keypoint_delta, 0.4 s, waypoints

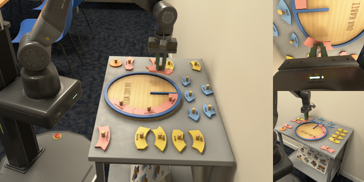R 110 607 1016, -1 100 0, -100 -1 -1, 12. Camera 681, 1 59 81, 100 -2 0

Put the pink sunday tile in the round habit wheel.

R524500451491500484511500518
